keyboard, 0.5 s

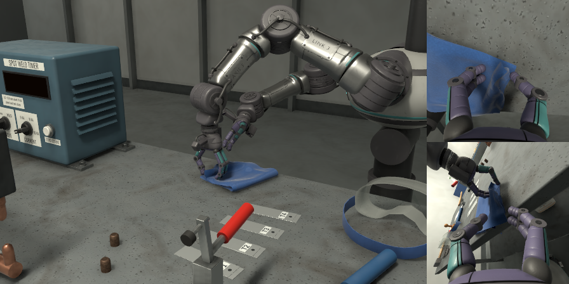R 39 371 1057, -37 32 -87, -50 72 47, 26, tips 0 -19 96, 8 19 97, -8 18 97. L -11 398 929, 2 100 -1, -84 2 54, 31, tips 0 21 96, 8 -21 97, -8 -21 97. Camera 1272, -1 33 94, 100 2 0

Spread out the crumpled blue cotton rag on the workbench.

R> x1 L> d4 r8 s5 k1 l1 x21 thumb 0 -11 -3 index 0 9 -2 middle 0 9 -2
